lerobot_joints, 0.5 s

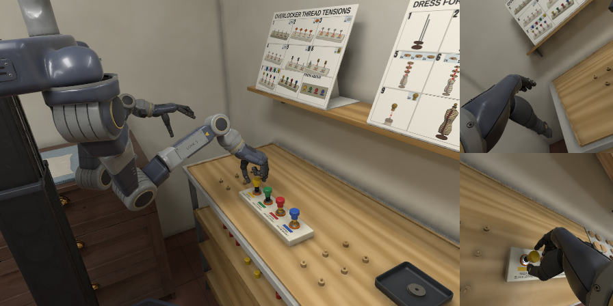R joints -65 34 49 85 -48 -77 36, 521 -38 88, 0 0 -100, 92 -40 0, 22, tips 15 21 124, 15 73 126, 6 44 74, -10 40 66, -21 39 59. L joints 22 -7 30 127 52 -72 -43, 399 352 201, 50 -1 -87, -87 0 -50, 96, tips 15 12 123, 21 -106 124, 4 -106 125, -13 -107 122, -28 -104 102. Torso joints 588. Base. Camera 93 -819 589, 36 84 -41, 90 -43 -8
{"right_j1.pos": -64.7, "right_j2.pos": 34.0, "right_j3.pos": 48.9, "right_j4.pos": 84.7, "right_j5.pos": -47.8, "right_j6.pos": -76.6, "right_j7.pos": 36.0, "right_grip.pos": 23, "right_thumb_x.pos": 15.1, "right_thumb_y.pos": 21.0, "right_thumb_z.pos": 124.3, "right_index_x.pos": 15.1, "right_index_y.pos": 72.9, "right_index_z.pos": 125.8, "right_middle_x.pos": 6.1, "right_middle_y.pos": 43.6, "right_middle_z.pos": 73.8, "right_ring_x.pos": -9.7, "right_ring_y.pos": 39.9, "right_ring_z.pos": 65.9, "right_little_x.pos": -21.4, "right_little_y.pos": 38.9, "right_little_z.pos": 59.4, "left_j1.pos": 21.9, "left_j2.pos": -6.9, "left_j3.pos": 29.7, "left_j4.pos": 127.2, "left_j5.pos": 51.5, "left_j6.pos": -72.1, "left_j7.pos": -43.1, "left_grip.pos": 100, "left_thumb_x.pos": 15.0, "left_thumb_y.pos": 12.0, "left_thumb_z.pos": 123.1, "left_index_x.pos": 21.1, "left_index_y.pos": -105.7, "left_index_z.pos": 124.2, "left_middle_x.pos": 4.0, "left_middle_y.pos": -106.2, "left_middle_z.pos": 125.3, "left_ring_x.pos": -12.5, "left_ring_y.pos": -106.9, "left_ring_z.pos": 121.6, "left_little_x.pos": -28.2, "left_little_y.pos": -104.4, "left_little_z.pos": 102.2, "t1.pos": 587.7, "forward.pos": 0.0, "left.pos": 0.0, "turn_left.pos": 0.0}

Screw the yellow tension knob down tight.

{"right_j1.pos": -48.3, "right_j2.pos": 29.3, "right_j3.pos": 46.4, "right_j4.pos": 89.3, "right_j5.pos": -0.6, "right_j6.pos": -78.6, "right_j7.pos": -34.6, "right_grip.pos": 23, "right_thumb_x.pos": 15.3, "right_thumb_y.pos": 21.4, "right_thumb_z.pos": 124.3, "right_index_x.pos": 14.9, "right_index_y.pos": 72.4, "right_index_z.pos": 125.8, "right_middle_x.pos": 6.0, "right_middle_y.pos": 43.9, "right_middle_z.pos": 74.3, "right_ring_x.pos": -9.8, "right_ring_y.pos": 39.9, "right_ring_z.pos": 66.1, "right_little_x.pos": -20.9, "right_little_y.pos": 39.1, "right_little_z.pos": 59.5, "left_j1.pos": 21.9, "left_j2.pos": -6.9, "left_j3.pos": 29.7, "left_j4.pos": 127.2, "left_j5.pos": 51.5, "left_j6.pos": -72.0, "left_j7.pos": -43.2, "left_grip.pos": 100, "left_thumb_x.pos": 15.0, "left_thumb_y.pos": 12.0, "left_thumb_z.pos": 123.1, "left_index_x.pos": 21.1, "left_index_y.pos": -105.7, "left_index_z.pos": 124.2, "left_middle_x.pos": 4.0, "left_middle_y.pos": -106.2, "left_middle_z.pos": 125.3, "left_ring_x.pos": -12.6, "left_ring_y.pos": -106.9, "left_ring_z.pos": 121.5, "left_little_x.pos": -28.2, "left_little_y.pos": -104.4, "left_little_z.pos": 102.2, "t1.pos": 587.9, "forward.pos": 0.0, "left.pos": 0.0, "turn_left.pos": 0.0}
